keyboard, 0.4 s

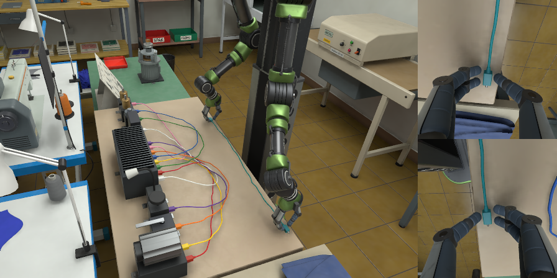R 50 944 1541, -6 100 6, -91 -3 -42, 21, tips 0 -19 146, 12 19 147, -12 19 147. L 324 945 797, 0 100 -9, 94 3 34, 21, tips 0 20 145, 12 -19 147, -12 -19 146. Base. Camera 1768, 2 58 82, 100 -4 0

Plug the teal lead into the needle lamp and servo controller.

R> f3 w1 x16 thumb 0 7 0 index 0 -6 0 middle 0 -7 0 L> d1 f4 x14 thumb 0 -6 0 index 0 6 0 middle 0 5 0
